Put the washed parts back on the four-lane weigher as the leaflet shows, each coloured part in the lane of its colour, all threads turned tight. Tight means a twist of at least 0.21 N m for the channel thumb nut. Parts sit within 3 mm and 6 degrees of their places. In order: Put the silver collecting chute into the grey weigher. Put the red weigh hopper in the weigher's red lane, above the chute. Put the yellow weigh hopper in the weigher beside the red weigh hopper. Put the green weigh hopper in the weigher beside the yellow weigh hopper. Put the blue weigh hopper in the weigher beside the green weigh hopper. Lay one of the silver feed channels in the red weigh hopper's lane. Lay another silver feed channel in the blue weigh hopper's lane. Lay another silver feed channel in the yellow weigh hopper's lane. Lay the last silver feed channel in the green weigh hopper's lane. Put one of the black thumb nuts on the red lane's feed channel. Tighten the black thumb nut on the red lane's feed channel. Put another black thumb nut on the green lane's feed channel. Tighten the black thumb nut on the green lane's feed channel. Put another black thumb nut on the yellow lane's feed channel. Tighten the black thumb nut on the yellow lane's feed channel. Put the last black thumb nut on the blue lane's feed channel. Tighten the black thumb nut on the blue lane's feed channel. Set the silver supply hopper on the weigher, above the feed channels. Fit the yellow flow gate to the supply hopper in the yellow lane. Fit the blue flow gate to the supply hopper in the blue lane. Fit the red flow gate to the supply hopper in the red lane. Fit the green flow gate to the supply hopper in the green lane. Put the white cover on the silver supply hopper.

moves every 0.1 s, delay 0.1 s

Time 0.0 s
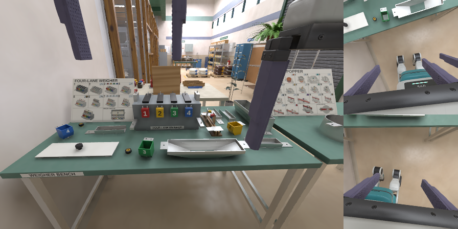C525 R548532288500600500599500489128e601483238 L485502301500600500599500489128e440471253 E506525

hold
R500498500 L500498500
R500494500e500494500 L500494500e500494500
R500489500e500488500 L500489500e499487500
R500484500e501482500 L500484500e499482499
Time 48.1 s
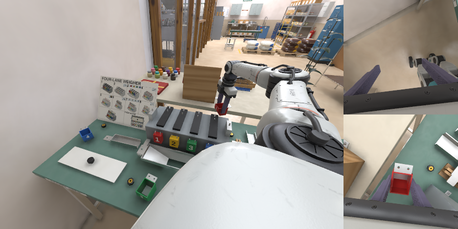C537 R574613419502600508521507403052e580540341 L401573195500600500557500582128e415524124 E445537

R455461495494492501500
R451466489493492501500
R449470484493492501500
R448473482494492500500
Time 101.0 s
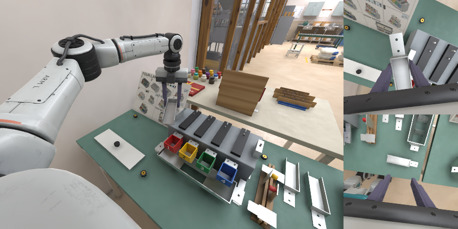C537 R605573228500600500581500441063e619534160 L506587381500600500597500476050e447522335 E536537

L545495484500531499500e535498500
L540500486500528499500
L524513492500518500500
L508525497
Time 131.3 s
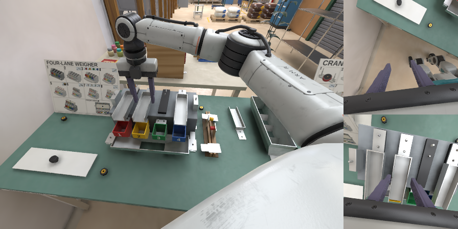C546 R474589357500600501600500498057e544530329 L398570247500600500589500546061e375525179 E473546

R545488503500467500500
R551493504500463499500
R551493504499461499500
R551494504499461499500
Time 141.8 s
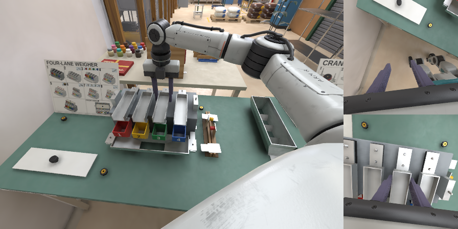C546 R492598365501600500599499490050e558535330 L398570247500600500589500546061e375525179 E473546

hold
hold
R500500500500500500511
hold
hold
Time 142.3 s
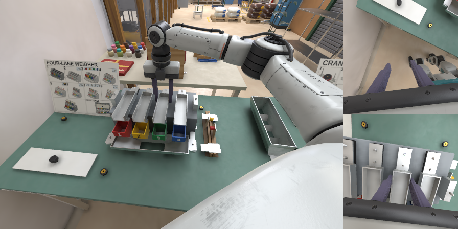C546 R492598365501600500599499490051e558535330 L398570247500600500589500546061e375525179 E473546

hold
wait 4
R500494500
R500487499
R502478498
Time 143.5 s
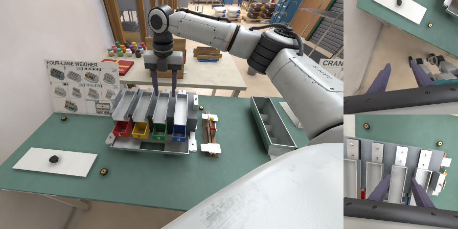C546 R498587361500600500599500490061e568530329 L398570247500600500589500546061e375525179 E473546

R532497476e538499492
R524501481
R517501487
R509501493
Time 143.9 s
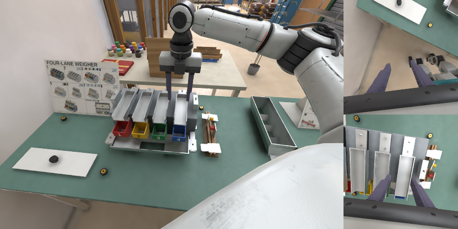C546 R510586351500600501599500490061e580530326 L398570247500600500589500546061e375525179 E473546

hold
R500500500
hold
hold
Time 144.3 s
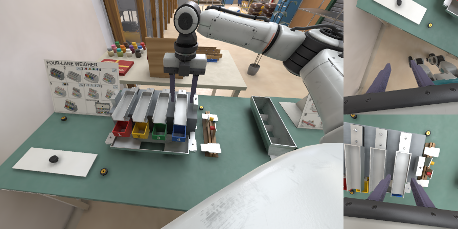C546 R511586350501600500599499490061e581530326 L398570247500600500589500546061e375525179 E473546

B500500505
B500500513
B500500523
R499500500 L499500499 B500500533
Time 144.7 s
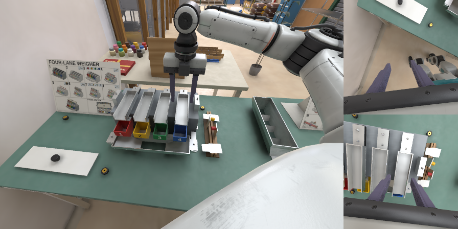C546 R511586350501600500599499490061e580530327 L398570247500600500589500546061e375525177 E473546

B500500542
B500500550
R499500499 L500500499 B500500557
B500500564
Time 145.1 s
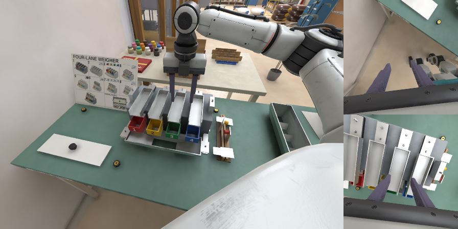C546 R511586350501600500599499490061e578530328 L397570247500600500589500546061e376525175 E473546

R499500500 B500500569
B500500573
B500500577
B500500579
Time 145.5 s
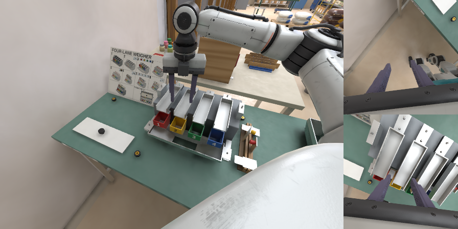C546 R511586350501600500599499490061e577530328 L397570247500600500589500546061e376525174 E473546

B500500580
B500500580
B500500578
B500500575
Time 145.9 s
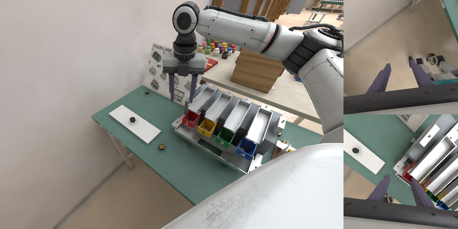C546 R511586350501600500599499490061e577530328 L398570247500600500589500546061e376525174 E473546

B500500572
B500500567
B500500561
B500500554
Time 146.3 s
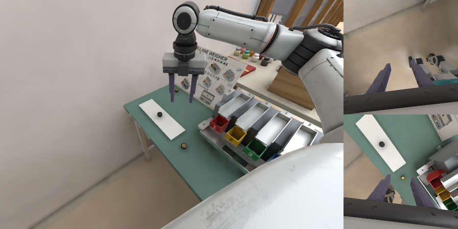C546 R511586350501600500599499490061e578530328 L398570247500600500589499546061e376525175 E473546

B500500546
R501500500 B500500538
B500500529
L500500501 B500500519
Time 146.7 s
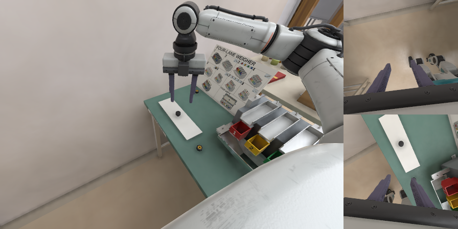C546 R511586350501600500599499490061e580530327 L398570247500600500589499546061e375525177 E473546

B500500510
R501500500 L501500501 B504500503
B514500499
B527500499
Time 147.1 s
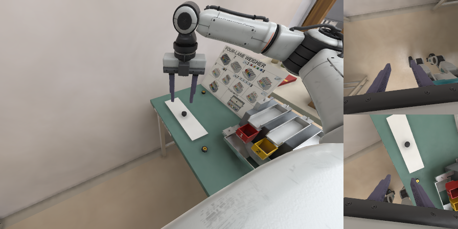C546 R511585350501600500599499490061e580531328 L398570247500600500589500546061e374525181 E473546

B540500500
B550500500
B557500500
B561500500
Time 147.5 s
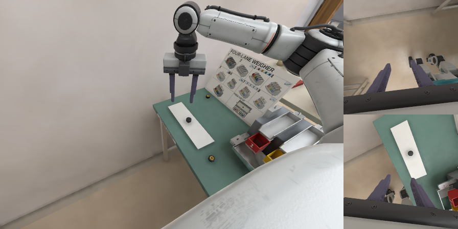C546 R511586350501600500599500490061e579530329 L398570247500600500589500546061e373525182 E473546

B562500500
B560500500
B554500500
B546500500
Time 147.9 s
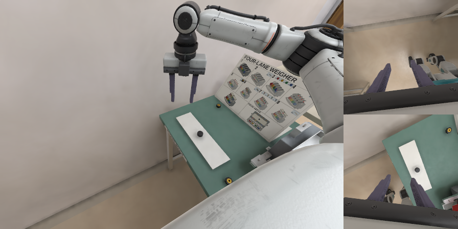C546 R511586350501600500599499490061e580530328 L398570247500600500589500546061e374525181 E473546

B535500500
B523500500
hold
hold
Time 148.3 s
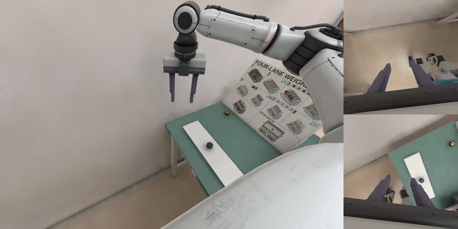C546 R511586350501600500599499490061e581530325 L398570247501600500589500546061e375525178 E473546

hold
L500500500
hold
hold
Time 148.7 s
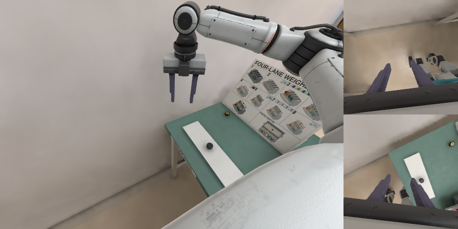C546 R511586350501600500599499490061e581530326 L398570247500600500589500546061e375525179 E473546

hold
R501493500500499500496
R503488502500497500500
R512496506500488500500
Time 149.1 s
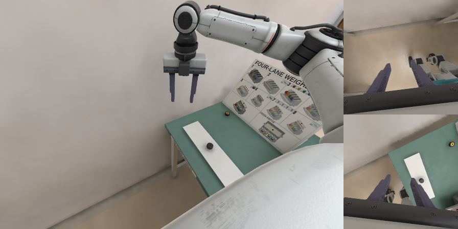C546 R511584350501600500600499491061e581530326 L398570247500600500589500546061e375525179 E473546

R523510511500477500500
R533522516500468500496
R539529520500461500500
R542532521500458500496
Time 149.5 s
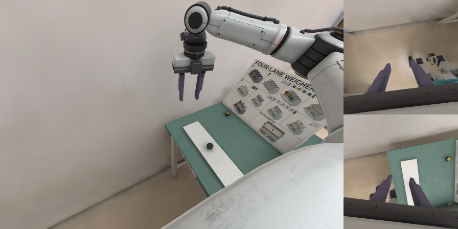C546 R523589356500600500596500529053e590534322 L398570247500600500589500546061e375525179 E473546

R543533521500457500500e525510487
R543533522500456500496e522507487
R543533522501455500500e519506488
R544533521501455500497
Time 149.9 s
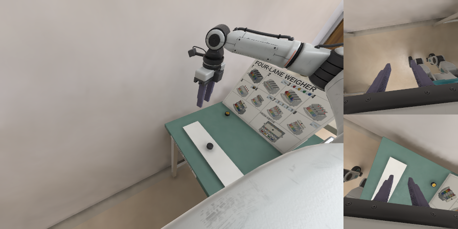C546 R541604365500600500559501581045e600538317 L398570247500600500589500546061e375525179 E473546

R544532521501456500500
R543533522501456499500
R543533522501456499500
R543533521500456500500
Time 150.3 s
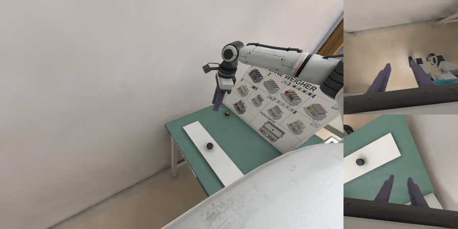C546 R560618375500600500496500600042e604542314 L398569247500600500589500546061e375525179 E473546

R542532521500456500500
R537529519501460500500
R532524516501466500500
R524518512501475500500
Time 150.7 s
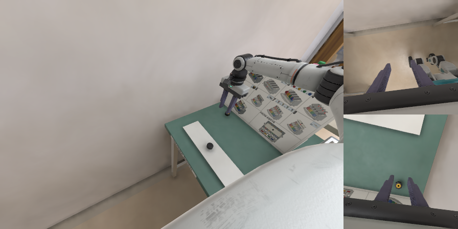C546 R578632383499600499440500580042e602546315 L398569247500600500589500546061e375525179 E473546

R516512509501483499500
R507506505501491499500e496499503
hold
hold
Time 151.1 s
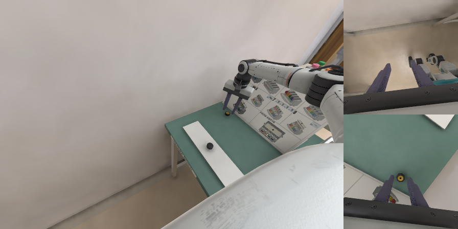C546 R584636386500600500424500565042e600547316 L398570247500600500589500546061e375525179 E473546

R500499499500500500500
hold
R500501500
R500507500
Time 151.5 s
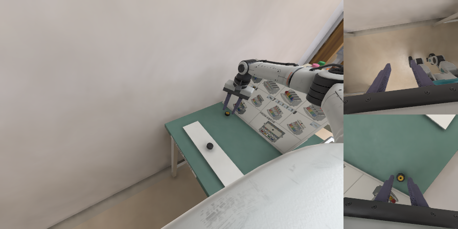C546 R584636386500600500424500565042e600547316 L398570247500600500589500546061e375525179 E473546

R500513500
R500514500
R501511500
R500506500
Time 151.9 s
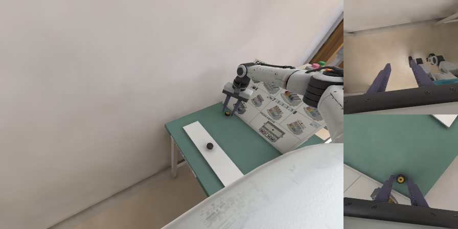C546 R584641386500600500424500565042e598550316 L398570247500600500589500546061e375525179 E473546

hold
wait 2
R501500500500500500494
hold
hold
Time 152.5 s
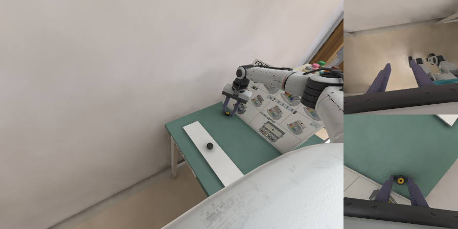C546 R584642386500600500424500565042e598550317 L398570247500600500589500546061e375525179 E473546

R500501500500500500494
R500501500500500500494
R500500500500500500494
R500500500500500500494
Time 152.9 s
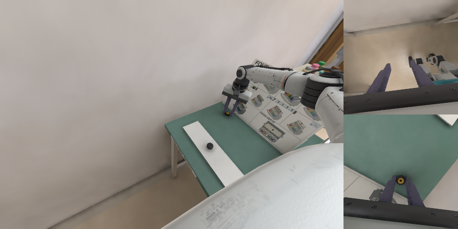C546 R584642386500600500424500565029e598550317 L398570247500600500589500546061e375525179 E473546

hold
hold
R500500500500500500494
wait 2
R500493500
R500485499
R499477497500497500500
R498470493500493500500
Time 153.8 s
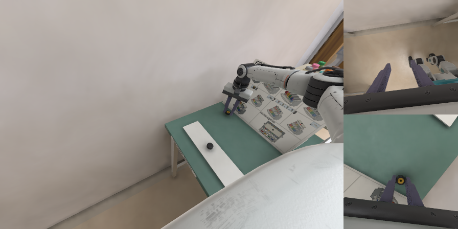C546 R584638386500600500423500564028e601547315 L398570247500600500589500546061e375525179 E473546

R499461487499487500500
R498453481499482501500
R497449478499479501500
R497447478499478500500
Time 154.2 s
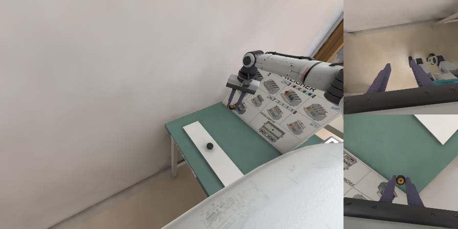C546 R583620379500600500411500546028e610541308 L398570247500600500589500546061e375525179 E473546

R497447478499478500500
R497448478499479500500
R497454480499481500500
R497461483499483500500
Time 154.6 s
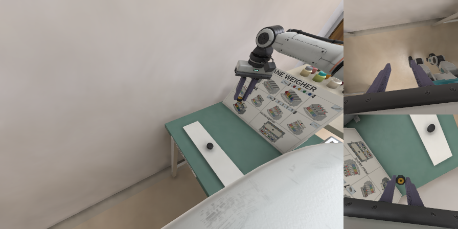C546 R582597370500600501401500515028e616536302 L398570247500600500589500546061e375525179 E473546

R498471488499488500500
R499480492499492500500
R499490496
hold
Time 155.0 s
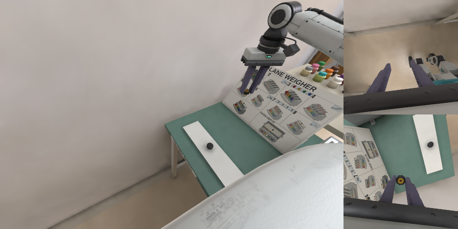C546 R582585365500600500400500499028e617535301 L398570247500600500589500546061e375525179 E473546

hold
R500500500
B500500499
B499500493
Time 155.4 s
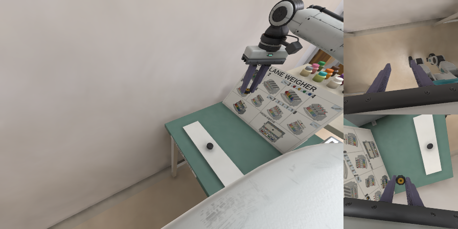C546 R581585365500600500400500499028e617535302 L398570247500600500589500546061e375525179 E473546

B500500481
R501500500 B500500466
L501500501 B500500453
R502501500 L501500501 B500500443
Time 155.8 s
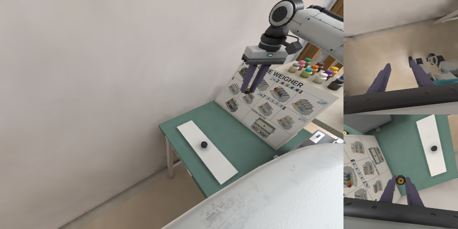C546 R582585365500600500400500499028e617535301 L398570247500600500589500546061e375525179 E473546

R502500499 B500500435
L500500501 B500500430
B500500427
B500500427
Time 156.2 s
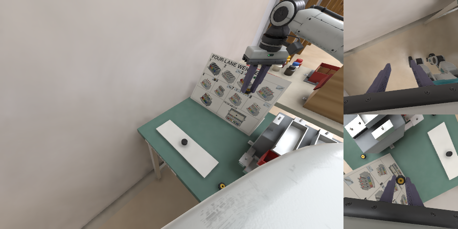C546 R582585365500600500400500499028e617535301 L398570247500600500589500546061e375525179 E473546

B500500430
B500500435
B500500443
B500500454
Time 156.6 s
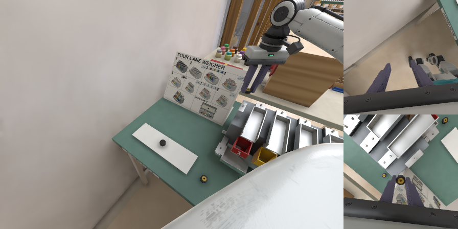C546 R582585365500600500400500499028e617535301 L398570247500600500589500546061e375524179 E473546

R499500500 B500500467
L499500499 B500500481
R498500500 B500500493
L499500499
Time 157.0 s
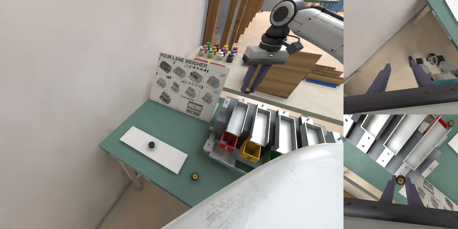C546 R582585365500600500400500499028e617535301 L398570247500600500589500546061e375525179 E473546

R499500501500499500500 L500500499
hold
R500500500
hold
